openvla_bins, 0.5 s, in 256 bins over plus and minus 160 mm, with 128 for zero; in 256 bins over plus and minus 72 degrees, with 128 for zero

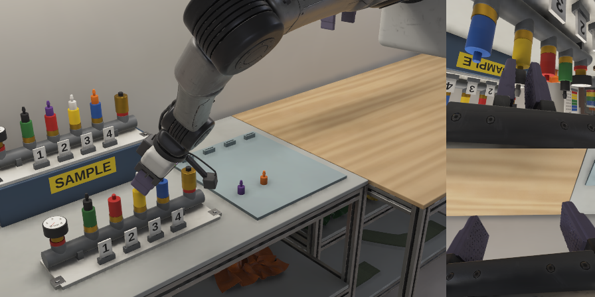R 314 -348 1540, 1 90 44, -66 34 -67, 94. L -155 67 1113, -53 64 55, -36 41 -83, 16. Base. Camera 1428, -1 -90 -44

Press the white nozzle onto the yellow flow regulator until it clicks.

128 128 128 128 128 128 255 127 129 128 124 132 121 72 128 128 128
